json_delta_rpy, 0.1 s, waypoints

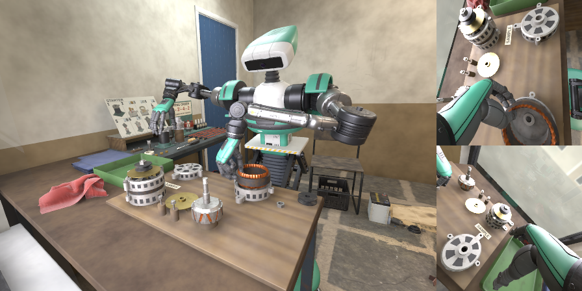R 402 -347 218, 0 0 -100, 98 21 0, 96, tips 15 -12 123, 21 106 124, 4 106 125, -13 107 122, -28 104 102. L 441 25 94, -32 31 -89, -55 71 44, 10, tips 15 -32 124, 24 -57 125, 4 -58 124, -10 -43 56, -22 -42 51. Base. Camera 1018 360 371, -79 -56 -25, -57 82 -5

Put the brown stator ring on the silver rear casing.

{"right": {"position": {"x": -1.1, "y": 0.7, "z": 0.4}}, "left": {"position": {"x": 0.3, "y": -1.0, "z": -6.3}, "rotation": {"roll": 0.2, "pitch": 0.6, "yaw": 0.2}, "grip": 0.00, "thumb": {"thumb_x": 0.4, "thumb_y": -25.9, "thumb_z": -10.9}, "index": {"index_x": -2.4, "index_y": 11.3, "index_z": -4.5}, "middle": {"middle_x": 1.7, "middle_y": 13.3, "middle_z": -6.9}, "ring": {"ring_x": -0.2, "ring_y": -0.2, "ring_z": -0.2}, "little": {"little_x": 0.4, "little_y": 0.0, "little_z": -0.1}}, "base": {"forward": -0.3, "left": 0.7, "turn_left": 0.0}}
